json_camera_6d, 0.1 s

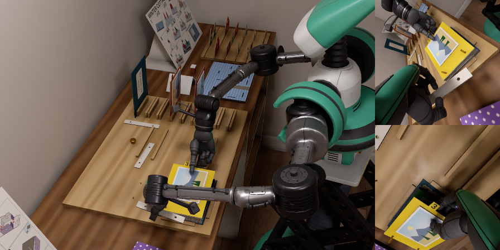R 16 147 1555, -23 89 -40, 13 43 89, 7, tips 15 35 124, 24 57 125, 6 58 126, -10 43 56, -22 42 51. L -89 244 1367, -29 72 63, -28 57 -77, 9, tips 18 -29 107, 18 -62 108, 7 -45 65, -10 -42 58, -21 -40 53. Base. Camera 1923, 0 -80 -60
{"right": {"position": [0.016, 0.147, 1.555], "rotation": [-0.964, -0.153, 0.219, 0.134, 0.435, 0.891], "gripper": 0.007, "thumb": [0.015, 0.035, 0.124], "index": [0.024, 0.057, 0.125], "middle": [0.006, 0.058, 0.126], "ring": [-0.010, 0.043, 0.056], "little": [-0.022, 0.042, 0.051]}, "left": {"position": [-0.089, 0.244, 1.367], "rotation": [0.917, 0.398, -0.034, -0.276, 0.569, -0.775], "gripper": 0.009, "thumb": [0.018, -0.029, 0.107], "index": [0.018, -0.062, 0.108], "middle": [0.007, -0.045, 0.065], "ring": [-0.010, -0.042, 0.058], "little": [-0.021, -0.040, 0.053]}, "base": [0.000, 0.000, 0.000]}

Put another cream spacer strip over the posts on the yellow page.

{"right": {"position": [0.017, 0.150, 1.560], "rotation": [-0.963, -0.157, 0.217, 0.166, 0.286, 0.944], "gripper": 0.014, "thumb": [0.015, 0.032, 0.124], "index": [0.024, 0.061, 0.125], "middle": [0.006, 0.061, 0.125], "ring": [-0.010, 0.041, 0.060], "little": [-0.022, 0.040, 0.053]}, "left": {"position": [-0.089, 0.244, 1.367], "rotation": [0.917, 0.398, -0.034, -0.276, 0.569, -0.774], "gripper": 0.005, "thumb": [0.017, -0.031, 0.106], "index": [0.019, -0.057, 0.106], "middle": [0.007, -0.045, 0.066], "ring": [-0.010, -0.042, 0.058], "little": [-0.021, -0.040, 0.054]}, "base": [0.000, 0.000, 0.000]}
